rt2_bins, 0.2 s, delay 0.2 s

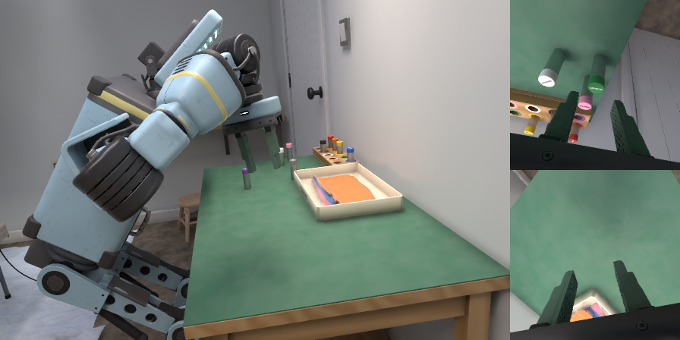R 398 -407 986, 14 -7 -99, -87 47 -16, 45. L 502 290 905, 48 1 -88, -1 100 0, 40. Base. Camera 331 -1109 1178, 7 96 -27, 99 -10 -11

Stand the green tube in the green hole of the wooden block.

0 128 128 128 128 128 128 151 128 128 128 128 128 128 163 128 128 128
